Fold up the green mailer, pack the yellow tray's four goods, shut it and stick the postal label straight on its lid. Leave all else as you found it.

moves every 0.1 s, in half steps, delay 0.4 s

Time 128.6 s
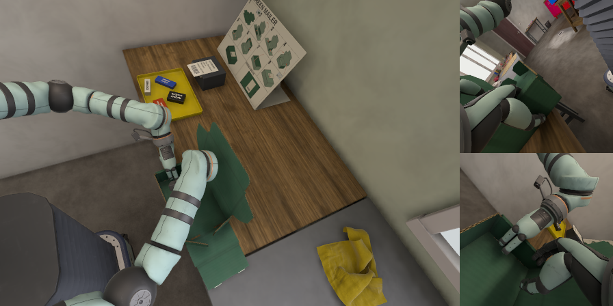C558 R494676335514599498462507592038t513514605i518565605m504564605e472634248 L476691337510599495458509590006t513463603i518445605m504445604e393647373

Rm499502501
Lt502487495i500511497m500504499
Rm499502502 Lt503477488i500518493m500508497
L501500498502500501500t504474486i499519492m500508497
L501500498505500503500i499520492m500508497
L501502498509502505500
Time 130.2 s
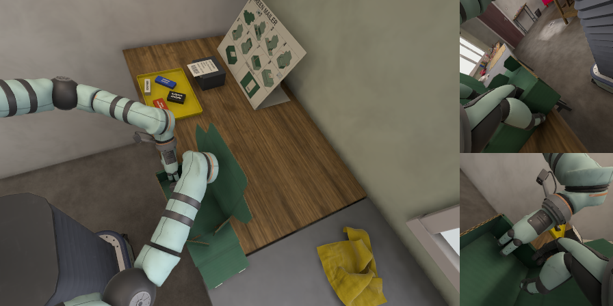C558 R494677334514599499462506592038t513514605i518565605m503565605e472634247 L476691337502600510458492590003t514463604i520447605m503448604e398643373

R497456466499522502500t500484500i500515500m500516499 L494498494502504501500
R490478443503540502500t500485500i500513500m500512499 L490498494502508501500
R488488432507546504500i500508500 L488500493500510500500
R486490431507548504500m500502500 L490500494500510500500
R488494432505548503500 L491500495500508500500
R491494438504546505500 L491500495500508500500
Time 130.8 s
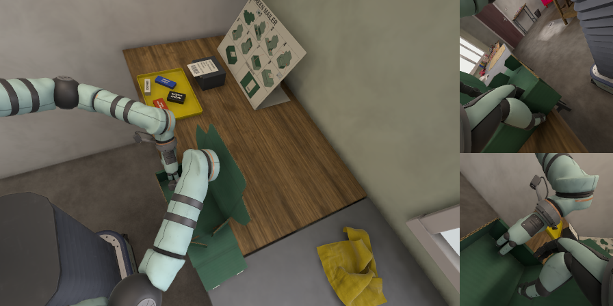C558 R495670329513599497473507596065t513501605i518578606m503581606e476636237 L476691337501600510460492591003t514463604i520447605m503447604e398643374

R494496464502528504500
R498498487
L497500501
R500498500500500500500
hold
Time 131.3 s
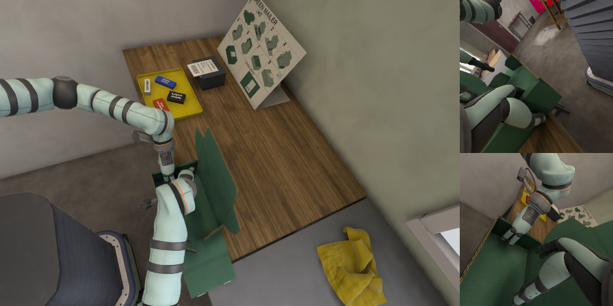C558 R492668312510600498516501599077t513494605i518583605m503584605e478642218 L474691335502600509467492594003t514463604i520447605m503447604e398643374

R497498493502504501500 Lt501479489i497514494m501505497
R501496468503520502500 Lt500493497i499505498m500502499
R506496440505538503500 Lt500501500i501500500m500499500
R515500422505548503500 Lt501501500i501499500
R525502417505550503500 Lt501501500i501498500m500498500
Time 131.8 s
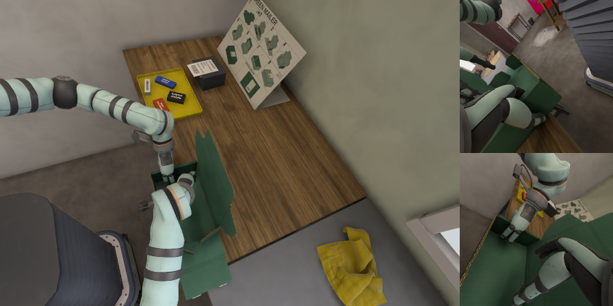C558 R492669311509600498517500598077t513494605i518583605m503584605e478642218 L474691335502600509467492594003t514463604i520447605m503447604e398643374

R535502416505548503500 Lt500502500i500498500m500497500
R540504412505548503500 Lt500507500i500494501m500494501
R540504412505548503500e476512439 Lt499514500i499491500m500492501
R537504420505544503500 Li499494500m500495501
R523502451503528502500 Li499499500m500499501
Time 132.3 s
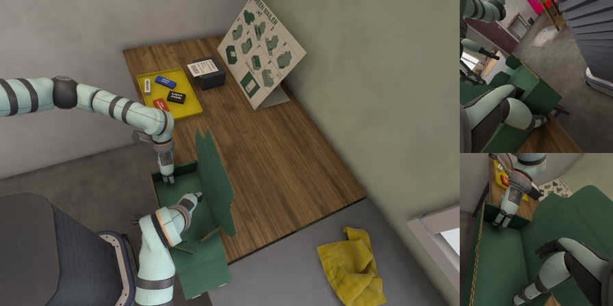C558 R495669295506600500550497587077t513495605i518583605m503584605e476645204 L474691335502600509467492594008t514466604i520445605m503446604e398643374

R506498483 Li499502500m500502500
Li499504500m500503500
hold
R497498501
hold
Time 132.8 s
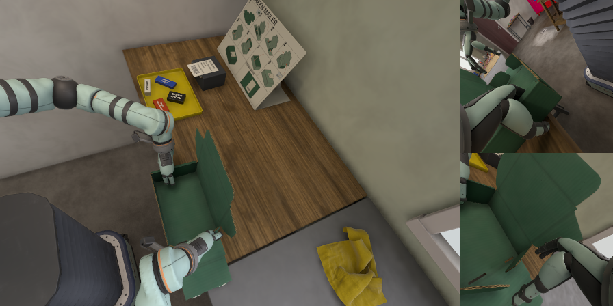C558 R505670275504600504580495560076t513495605i518583605m503584605e470647188 L474691335502600509467492594029t513480604i519438605m503439605e398643374

R497498501
hold
hold
L497496501
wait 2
L499458497t500507500i500493500m500493500
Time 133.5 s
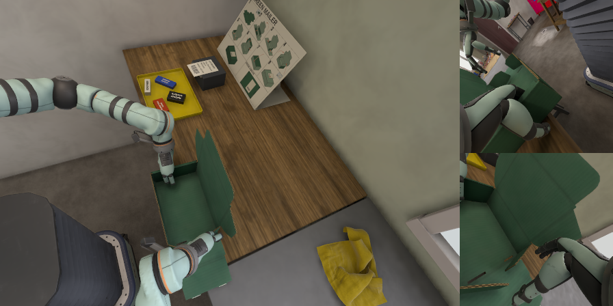C558 R505670275504600503580495560076t513495605i518583605m503584605e470647188 L474691336502600509467492594026t512480604i518441605m503441605e398643374

L499420497t500512500i500487500m500488500
L499406497t500517500i500483500m500483500
L504412493500498500500t500518500i500483500m500482500
L520448479497486501500t500514500i500487500m500487500
L535484465493472500500
L544500459493464500500
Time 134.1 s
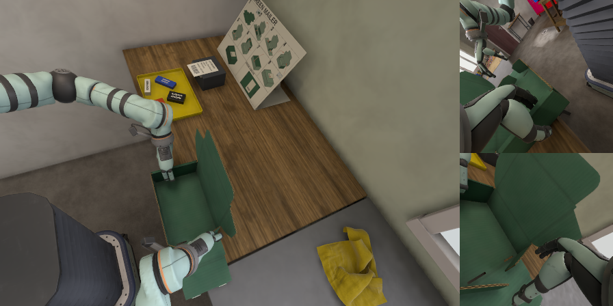C558 R505670275504600503580495560076t513495605i518583605m503584605e470647188 L474680335502600510467492594043t512488604i518432605m503433605e398639376

L545502457493464500500
L543502456491464499500
L540506457491466499500
L530532467494474499500
R497502501 L518560478497484498500
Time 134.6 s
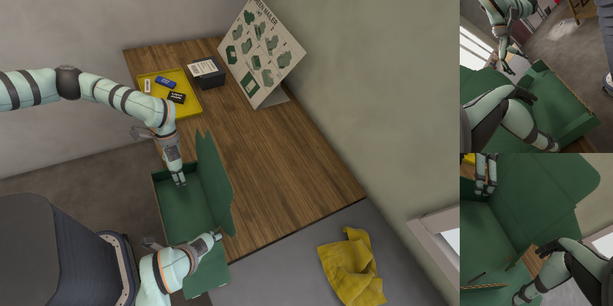C558 R505670275504600503580495560076t513495605i518583605m503584605e470647188 L483671326499600505445496583076t512505604i518416605m503417605e406634373

R493520500500502500500 L509578489
R489538498500504500500 L501580494
R488546497500504500500 L498556496501498498500
R489548495500504500500 L497528498
R489548495500504500500 L497516501
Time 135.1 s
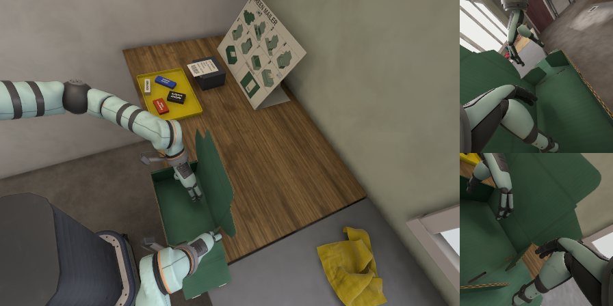C558 R504673275504600503580495560076t513495605i518583605m503584605e470648188 L491684318499600500430500571076t512505604i518416605m503417605e410641366

R487544502501504498500 L497514501
R483526525 L497514501
R481508547
R487500555
R495498558 Lt501499501m500499502
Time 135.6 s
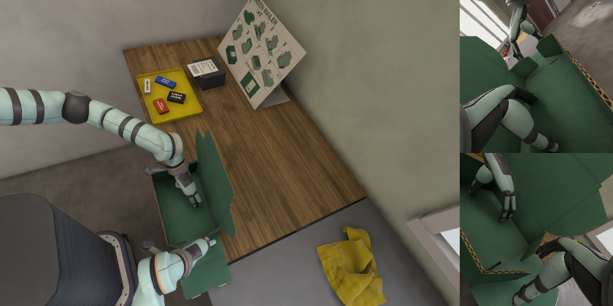C558 R502685274504600504582495557076t513495605i518583606m503584605e465653187 L491692318500600500429501570076t512505604i518416605m503417604e409645363

R502498555500502500500i500501500
R506496548500506500500 Lm500498502
R503496534500516500500
R493496519500526500500
R475496506500530500500t500501499e479522531 Lt501499500m500497502
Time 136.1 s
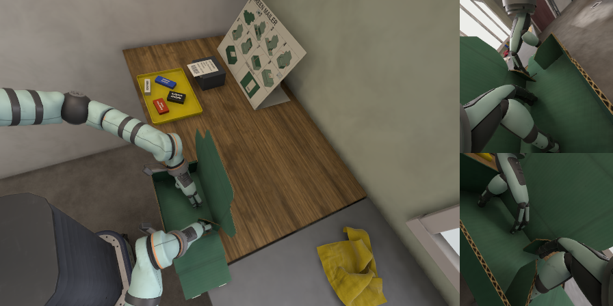C558 R499687287504600504583495556076t513494605i518583606m503584605e464658198 L491692318501600499429501570076t512505605i518416605m503418604e408646363

R461498495500530500500m501501499e469526523
R471498494498518499500t501500499 Lt501499499m500497502
R492498490
R518494459500496500500t501498500
R537490427500490500500
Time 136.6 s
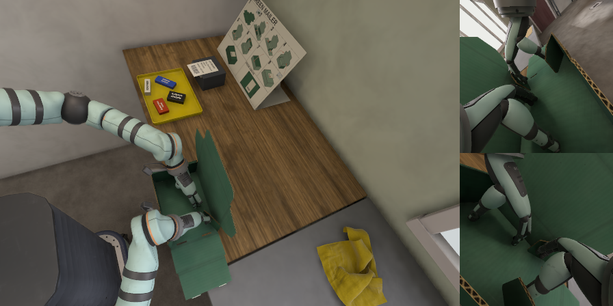C558 R495687293504600503593495535075t512497604i518584606m503584605e460663212 L491692318501600499429502570075t513505605i518416605m504417605e408646363

R546488413500488500500t500498500
R545490418500490500500e516466412
R528492449500494500500 Lt500499501
Rt500501501
hold
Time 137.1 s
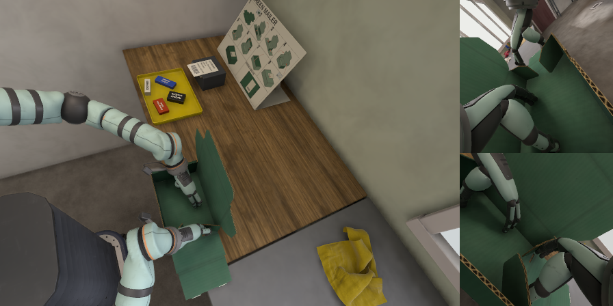C558 R500686279505600502592495539077t513495604i518584606m504584605e461661198 L491692318502600499429502570076t513505604i518416605m504416605e408646363

hold
R500498500 Lm499498501
hold
R503498499
Lt500501500
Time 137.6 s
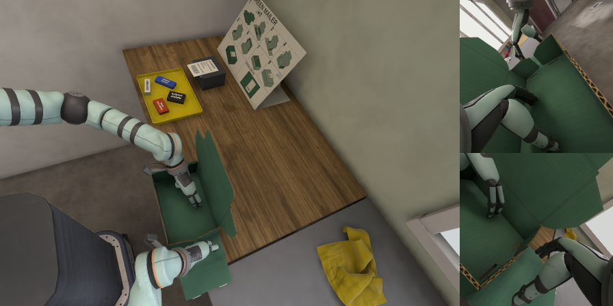C558 R503685273505600502591495541077t513495605i518584606m504584605e462658191 L491692318502600499429502570075t513504605i518416605m504416605e408646363

hold
hold
R493492489521492508500t500504500i500495500m499493501
R486484477540482515500t500509500i500490500m499488501
R482480472546480516500t500510499i500490499m500488500
R483480473548480517500t500508499i500497499m500495499
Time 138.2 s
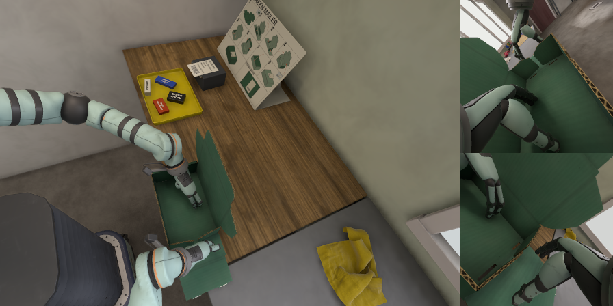C558 R504685273505600502591495541076t513495605i518584606m504584605e462658191 L491692318502600499429502570075t513504605i518416605m503417605e408646363

R482480475548478517500t500502500i500496500m500497500
R481480477548478517500t500501500i500498500
R483482478548478517500t500505500i500494500m500497500
R484484476546480516500t499500500i500499500m500499500e481474458
R483488473541480506500t500505500i500496500m500498500e466502475
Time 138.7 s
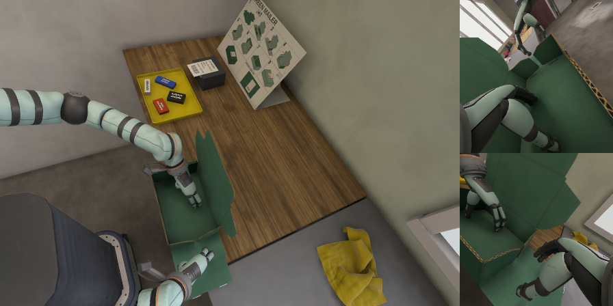C558 R499681268488592538584489553054t513506604i518574605m503572605e455652170 L491692318502600499429502570075t512504605i518416605m503417605e408646363

R482496475536480491500t500499500i500501500m500501500e449536492 Lt501501499
R484506481520484470500e447544503
R487516487502490454500m500501500 Lm500497501
R487520490493494449500
R487522490492494448500
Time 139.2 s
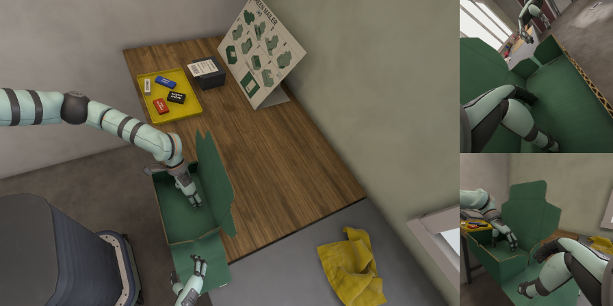C558 R494676262469568567574473562047t513509605i518569605m503570605e446650160 L491692318502600499429502570075t513505605i518416605m503417605e408646363

R488524488490496447500
R488524488490496447500
R487524490492496448500 Lt500500501
R487524490492496448500
R487524490490496447500
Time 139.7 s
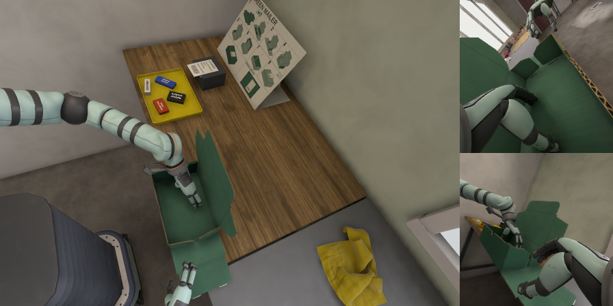C558 R491681258495576565550445568050t513508605i518570605m503571605e432659161 L491692318502600499429502570076t513505604i518416605m504416605e408646363

R487524490490496447500
R488526488490494447500
R488526488490494447500
R488526488491496445500
R490528489491496445500 Lt500501499
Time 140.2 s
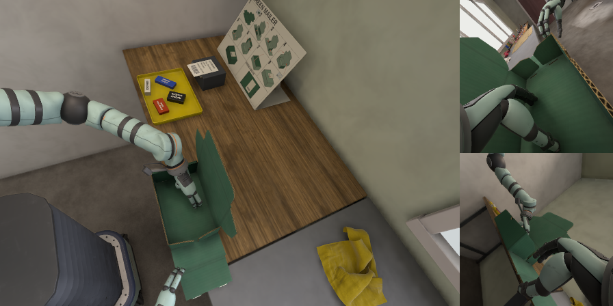C558 R489688255532574559516435574050t513508605i518570605m503571605e416667167 L491692318502600499429502570075t513505605i518416605m503416605e408646363

R494532487492496448500
R500542481491496453500
R517560473493498470500
R535568470497500489500
R543548487499500497500
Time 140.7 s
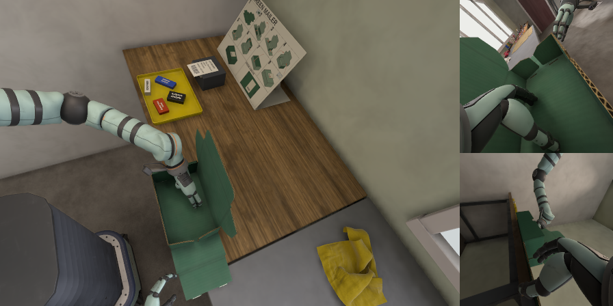C558 R487696251563554556480442579050t513508605i518570605m503571605e400674179 L491692318502600499429502570076t513505605i518416605m503416605e408646363

R547520507 Lm499498501
R548508517
R542502519501500503500
R524476515510498511500 Lt501500500
R505450510523494521500
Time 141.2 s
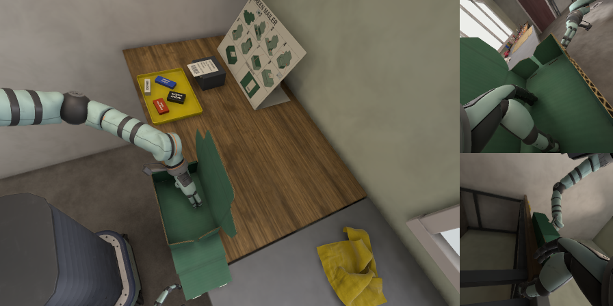C558 R494710246571543556468449580050t513508605i518570605m503571605e408677187 L491692318502600499429502570076t513505604i518416605m504416605e408646363

R498438511528492524500
R497436512529488525500
R496438514528484527500 Lt501500501m500498501
R497440517524480526500m500501500
R495444523521478527500
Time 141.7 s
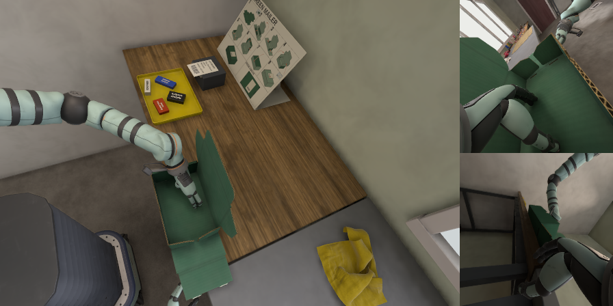C558 R501705250566543561471440575050t513508605i518570605m503571605e415677188 L491692318502600499429502570076t513505604i518416605m503416605e408646363

R490446531517476527500
R486448543509478520500e528496503
R483452551502480513500m500502500e524498510
R479458557496484507500e526496504
R479462562489486503500i500502500m500501500e530492497 Lt500500499m499498501
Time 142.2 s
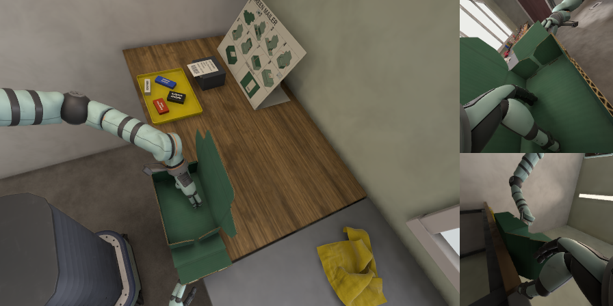C558 R499687256541541581480417552050t513508605i518570605m504570605e423675183 L491692318502600499429502570076t513505605i518416605m504417605e408646363

R477472561478488498500i500503500m500499500
R477484561466492494500m500499500
R479496557452496487500i501503500
R482506550446498481500i501505501 Lt501499500
R488506528464500485500i501504501
